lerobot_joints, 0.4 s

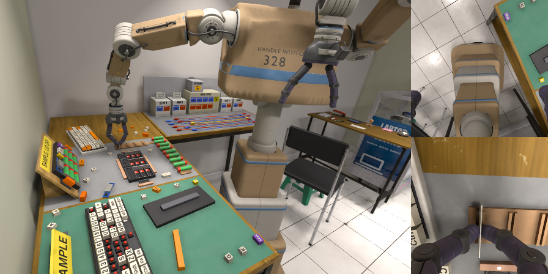R joints -19 78 -114 65 43 7 -12, -137 -649 29, 0 0 -100, -43 90 0, 0, tips 0 -7 147, 0 9 148. L joints 120 -13 -91 90 -81 29 -75, 283 -26 380, 0 0 -100, 0 -100 0, 126, tips 0 75 146, 0 -74 147. Torso joints 638. Base. Camera 827 -379 482, -91 14 -38, 10 99 11
{"right_j1.pos": -19.3, "right_j2.pos": 78.4, "right_j3.pos": -113.9, "right_j4.pos": 64.9, "right_j5.pos": 43.1, "right_j6.pos": 7.2, "right_j7.pos": -12.1, "right_grip.pos": 0, "right_thumb_x.pos": 0.0, "right_thumb_y.pos": -7.3, "right_thumb_z.pos": 146.9, "right_index_x.pos": 0.0, "right_index_y.pos": 8.7, "right_index_z.pos": 147.7, "left_j1.pos": 120.2, "left_j2.pos": -13.3, "left_j3.pos": -91.2, "left_j4.pos": 89.7, "left_j5.pos": -81.3, "left_j6.pos": 29.2, "left_j7.pos": -75.1, "left_grip.pos": 100, "left_thumb_x.pos": 0.0, "left_thumb_y.pos": 74.6, "left_thumb_z.pos": 146.0, "left_index_x.pos": 0.0, "left_index_y.pos": -74.0, "left_index_z.pos": 146.6, "t1.pos": 638.0, "forward.pos": 0.0, "left.pos": 0.0, "turn_left.pos": 0.0}

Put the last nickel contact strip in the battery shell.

{"right_j1.pos": -17.7, "right_j2.pos": 84.0, "right_j3.pos": -114.0, "right_j4.pos": 73.4, "right_j5.pos": 41.9, "right_j6.pos": 6.5, "right_j7.pos": -15.1, "right_grip.pos": 0, "right_thumb_x.pos": 0.0, "right_thumb_y.pos": 2.8, "right_thumb_z.pos": 140.6, "right_index_x.pos": 0.0, "right_index_y.pos": -5.7, "right_index_z.pos": 139.3, "left_j1.pos": 120.2, "left_j2.pos": -13.2, "left_j3.pos": -91.2, "left_j4.pos": 89.7, "left_j5.pos": -81.3, "left_j6.pos": 29.2, "left_j7.pos": -75.1, "left_grip.pos": 100, "left_thumb_x.pos": 0.0, "left_thumb_y.pos": 74.6, "left_thumb_z.pos": 146.0, "left_index_x.pos": 0.0, "left_index_y.pos": -74.0, "left_index_z.pos": 146.6, "t1.pos": 638.0, "forward.pos": 0.0, "left.pos": -0.1, "turn_left.pos": 0.0}
